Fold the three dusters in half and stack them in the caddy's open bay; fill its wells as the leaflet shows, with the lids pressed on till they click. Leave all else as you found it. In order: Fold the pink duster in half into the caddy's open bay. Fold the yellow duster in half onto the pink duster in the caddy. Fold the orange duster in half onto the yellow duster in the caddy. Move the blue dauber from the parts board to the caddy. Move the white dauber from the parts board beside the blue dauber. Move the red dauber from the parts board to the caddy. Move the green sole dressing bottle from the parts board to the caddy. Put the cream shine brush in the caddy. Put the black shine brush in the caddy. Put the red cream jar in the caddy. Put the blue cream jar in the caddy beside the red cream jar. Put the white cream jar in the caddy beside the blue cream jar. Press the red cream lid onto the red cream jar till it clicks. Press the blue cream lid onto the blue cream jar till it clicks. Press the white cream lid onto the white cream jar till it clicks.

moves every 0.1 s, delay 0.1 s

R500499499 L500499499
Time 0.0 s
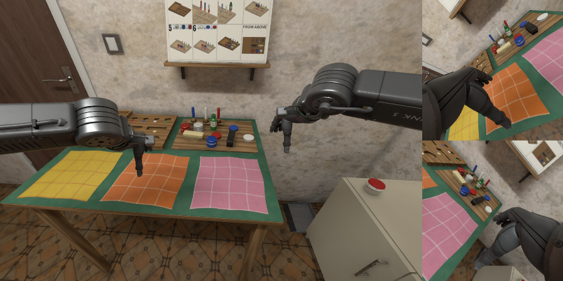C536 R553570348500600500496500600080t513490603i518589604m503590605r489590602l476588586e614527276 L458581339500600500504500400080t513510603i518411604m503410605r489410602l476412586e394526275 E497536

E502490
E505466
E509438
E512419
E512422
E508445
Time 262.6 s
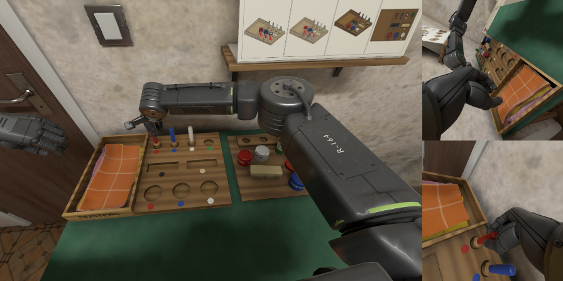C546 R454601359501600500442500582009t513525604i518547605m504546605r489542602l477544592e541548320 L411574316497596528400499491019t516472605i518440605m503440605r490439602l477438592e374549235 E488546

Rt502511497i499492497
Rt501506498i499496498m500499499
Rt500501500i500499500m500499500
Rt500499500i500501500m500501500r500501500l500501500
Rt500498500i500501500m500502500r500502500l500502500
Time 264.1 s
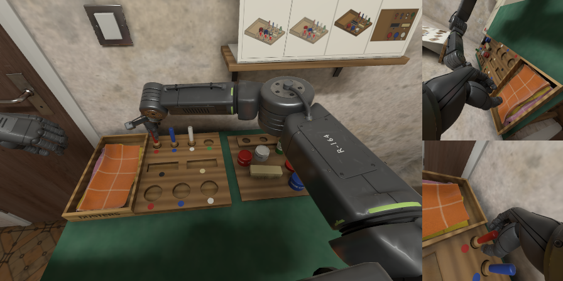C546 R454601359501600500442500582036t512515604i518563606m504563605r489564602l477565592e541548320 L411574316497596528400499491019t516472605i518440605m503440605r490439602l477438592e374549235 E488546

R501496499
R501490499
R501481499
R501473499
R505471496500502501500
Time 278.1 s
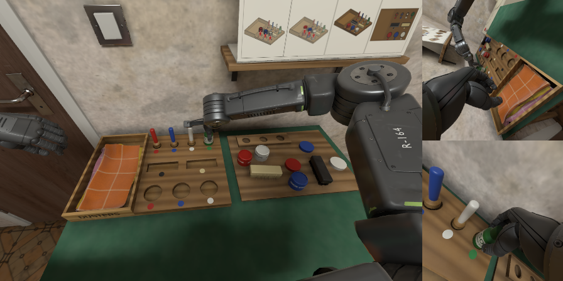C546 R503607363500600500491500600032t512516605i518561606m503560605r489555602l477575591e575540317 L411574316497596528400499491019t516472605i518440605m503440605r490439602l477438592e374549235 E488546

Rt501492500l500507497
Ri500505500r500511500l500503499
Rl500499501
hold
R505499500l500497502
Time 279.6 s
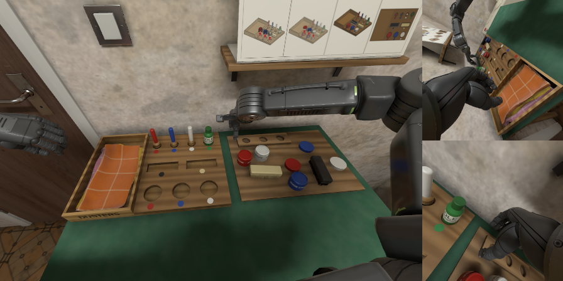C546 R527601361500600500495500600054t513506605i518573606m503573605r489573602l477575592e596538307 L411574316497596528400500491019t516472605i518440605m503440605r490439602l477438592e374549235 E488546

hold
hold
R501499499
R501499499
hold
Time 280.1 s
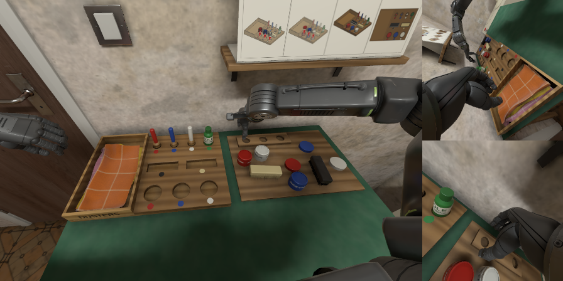C546 R532599360501600500497500600054t513506605i518573606m503573605r489573602l477575592e600538304 L411574316497596528400499491019t516472605i518440605m503440605r490439602l477438592e374549235 E488546

hold
B492500500
B477500500
B460500500
B451500500
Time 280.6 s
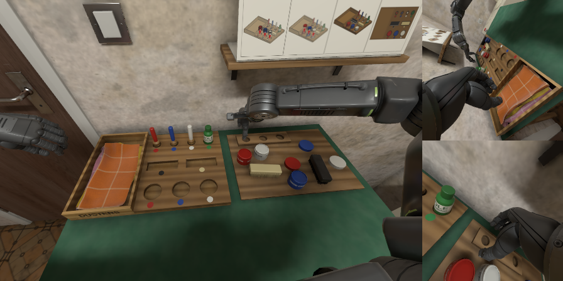C546 R533600358501600499497501600054t513506605i518573606m503573605r489573602l477575592e602538299 L411574315497596527400499491019t516472605i518440605m503440605r490439602l477438592e375549229 E488546

B450500500
B459500500
B475500500
hold
hold
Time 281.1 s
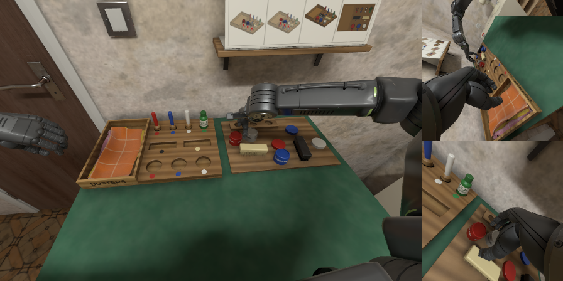C545 R532599361501600500497500600054t513506605i518573606m503573605r489573602l477575592e600539307 L411573317497596528400499491019t516472605i518440605m503440605r490439602l477438592e373550238 E488546

hold
hold
hold
hold
hold
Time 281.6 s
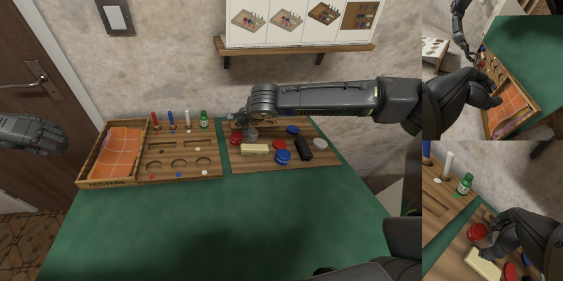C546 R532599360501600500497500600054t513506605i518573606m503573605r489573602l477575592e600538304 L411574316497596528400499491019t516472605i518440605m503440605r490439602l477438592e374549235 E488546

hold
hold
hold
hold
R505502496500501500500
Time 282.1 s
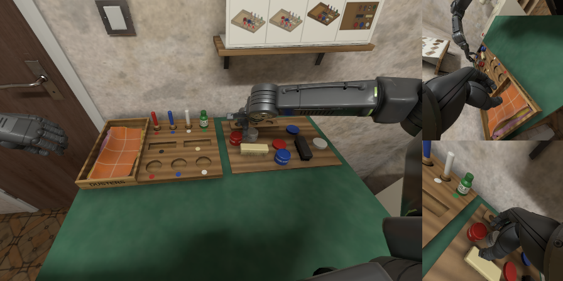C546 R532599360501600500497500600054t513506605i518573606m503573605r489573602l477575592e600538304 L411574316497596528400499491019t516472605i518440605m503440605r490439602l477438592e374549235 E488546

R511506494500502500500
R518510490500503500500
R523513487500504501500
R526515485500505501500
R525517485500506501500
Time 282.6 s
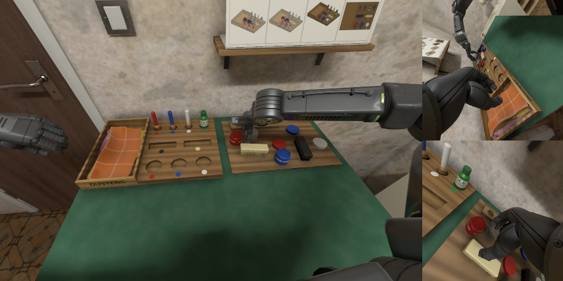C546 R537602357501600500500500600054t513506605i518573606m503573605r489573602l477575592e604540301 L411574316497596528400499491019t516472605i518440605m503440605r490439602l477438592e374549235 E488546

R520522488
R513526492500503500500
R507525496
R503519498
R501511499
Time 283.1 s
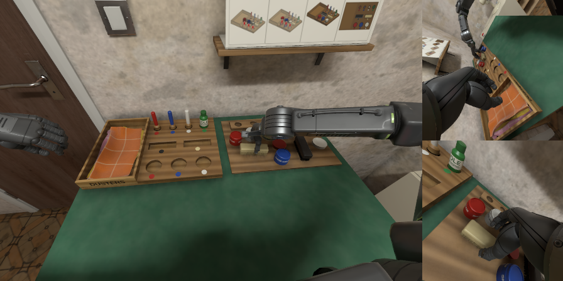C546 R544611353500600500506500600054t513506605i518573606m503573605r489573602l477575592e609545297 L411574316497596528400499491019t516472605i518440605m503440605r490439602l477438592e374549235 E488546

R500505499
hold
hold
hold
R501499499
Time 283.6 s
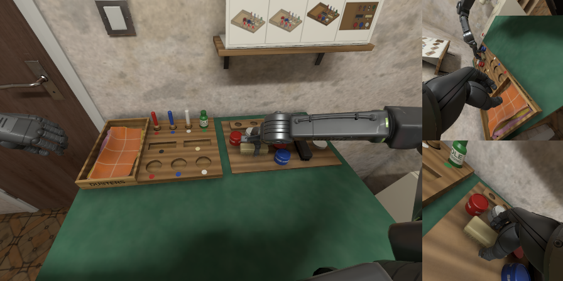C546 R544614353500600500506500600054t513506605i518573606m503573605r489573602l477575592e609547298 L411574316497596528400499491019t516472605i518440605m503440605r490439602l477438592e374549235 E488546

hold
Rt500505500i500497500m500495500r500495500l500495500
hold
Rm500495500l500496500
Rt500504500i500497500m500495500r500495500l500496500
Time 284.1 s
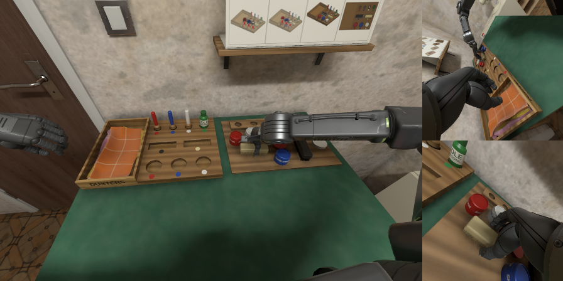C546 R545614353500600500506500600047t513510605i518570606m503569605r489569602l477570592e609547298 L411574316497596528400499491019t516472605i518440605m503440605r490439602l477438592e374549235 E488546

Rt500504500i500496500m500495500r500495500l500495500
Rt500504500m500495500r500495500
Rt500504500i500495500m500495500r500495500l500496500
Rt500504500i500494500m500495500r500494500l500495500
Rt500504500i500494500m500495500r500494500l500495500
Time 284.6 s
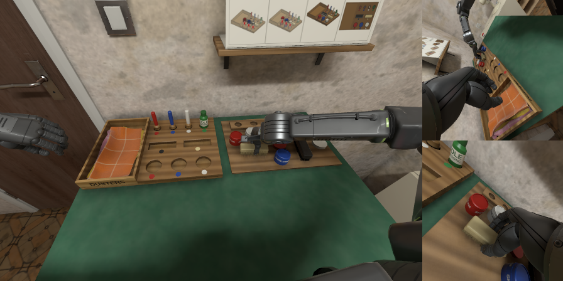C546 R545614353500600500506500600037t513515605i518566606m503562605r489563602l477565592e609547298 L411574316497596528400499491019t516472605i518440605m503440605r490439602l477438592e374549235 E488546

Rt500504500i500493500m500495500r500494500l500495500
Rt499500500i500493500m500494500r500494500l500495500
Ri500493500m500500499r500499499l500495500
Rt500506499i500497499m500499499r500498499l500494500
Rt501517497i499495498m500498499r500498499
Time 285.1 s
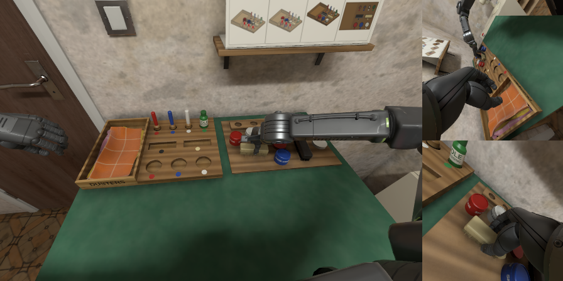C546 R545614353500600500506500600030t513514605i518557606m503557605r489556602l476556592e609547298 L411574316497596528400499491019t516472605i518440605m503440605r490439602l477438592e374549235 E488546

Rt502525493i499491496m500494498
Rt502525493i499489497m500493498
Rt501524493i500487497m501492498r501497499l501498500
Rt500523493i500486496r501496499
hold
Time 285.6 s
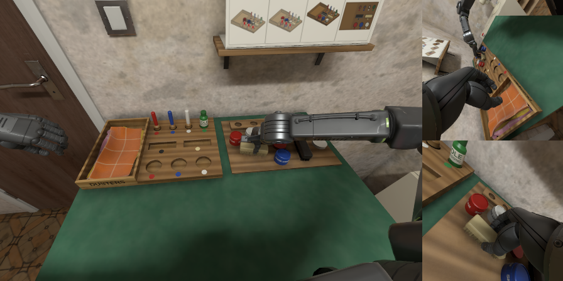C546 R545614353500600500506500600026t514519604i517558606m503557605r489556602l476553592e609547298 L411574316497596528400499491019t516472605i518440605m503440605r490439602l477438592e374549235 E488546

Rr500497499
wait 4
R500500499
hold
Rt498524493m500493497
hold
hold
R500494499e498494501
R498487500
R490476501501498500500
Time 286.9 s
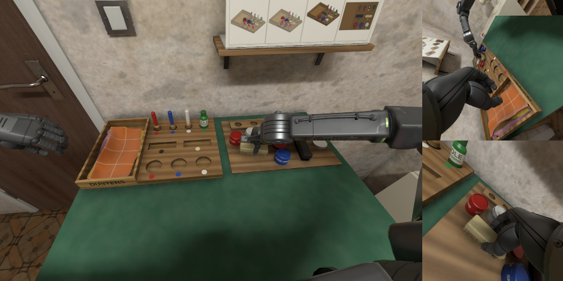C546 R544614353500600500506500600026t514518605i518557605m504556605r489555602l477553592e609546298 L411574316497596528400499491019t516472605i518440605m503440605r490439602l477438592e374549235 E488546

R479469502501496500500
R466473503500494500500
R456483504500493500500
R451492505500493500500e463490527
R448496506500492500500e459492527
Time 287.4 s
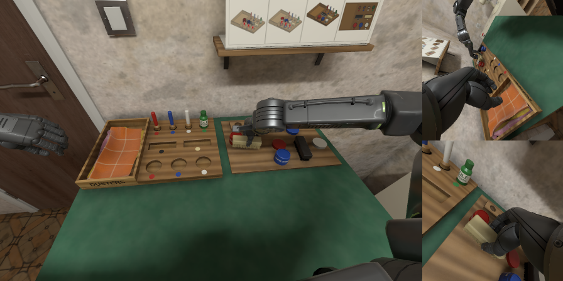C546 R535605354500600500500500600026t514518605i518557605m504556605r489556602l477553592e603541302 L411574316497596528400499491019t516472605i518440605m503440605r490439602l477438592e374549235 E488546

R448498506500492500500e458494525
R448498506500492500500e457497523
R448500507501494501500e457499521
R449502508501494501500e456502519
R449506510501495501500t498524493i500488497e455504517
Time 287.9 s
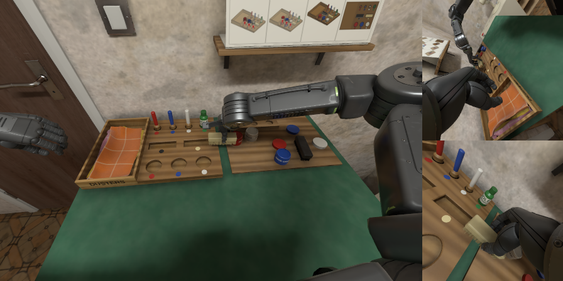C546 R511604358500600500489500599026t514518605i518557605m504556605r489556602l477553592e582539315 L411574316497596528400499491019t516472605i518440605m503440605r490439602l477438592e374549235 E488546

R452508510500496500500
R459507509500497501500
R470505506
R483502504501499501500
hold
